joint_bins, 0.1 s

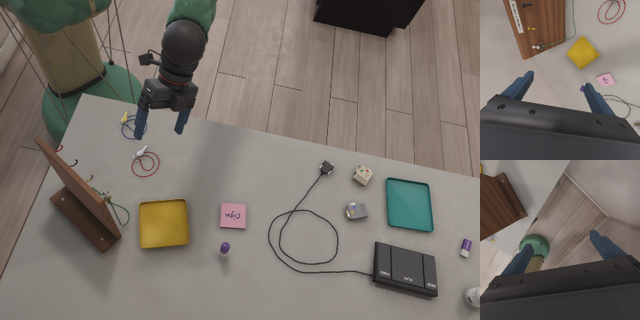R joints -7 116 16 100 117 -92 16, 635 -621 400, 0 0 -100, 0 -100 0, 110. L joints 134 13 -129 90 -33 39 41, 833 -139 369, 21 -49 -84, 16 87 -46, 97. Torso joints 586. Camera 1225 -375 1151, -26 38 -89, 65 75 13

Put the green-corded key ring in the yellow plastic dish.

128 128 128 128 128 128 128 255 126 124 126 127 143 121 155 133 128
